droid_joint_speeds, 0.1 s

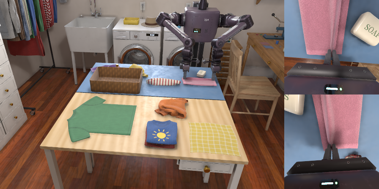R joints 105 24 -124 88 -62 15 63, 529 -138 23, 0 0 -100, 100 0 0, 4. L joints 105 15 -124 84 -62 17 69, 527 83 22, 0 0 -100, -100 0 0, 4. Torso joints 663. Base. Camera 2231 -319 870, -85 -8 -51, -9 100 0

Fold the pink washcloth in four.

[0.00, 0.00, 0.00, 0.00, 0.00, 0.00, 0.00, 0.96, -0.01, -0.03, 0.00, -0.05, -0.01, 0.02, -0.02, 0.96, 0.000, 0.000, 0.000, 0.00]
